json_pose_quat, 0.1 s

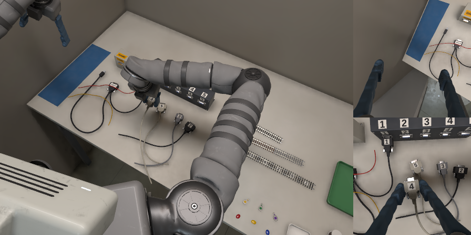R 538 -219 126, 22 -14 -96, -57 -83 -1, 32. L 703 90 371, 25 28 -93, -41 -84 -36, 124. Camera -54 -178 977, 50 -12 -86, -20 -98 2
{"right": {"position": [0.538, -0.219, 0.126], "rotation": [0.036, 0.947, -0.294, 0.127], "gripper": 0.032}, "left": {"position": [0.703, 0.090, 0.371], "rotation": [0.168, -0.954, 0.233, -0.091], "gripper": 0.124}}

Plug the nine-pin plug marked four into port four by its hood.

{"right": {"position": [0.538, -0.286, 0.124], "rotation": [0.041, 0.939, -0.318, 0.123], "gripper": 0.000}}
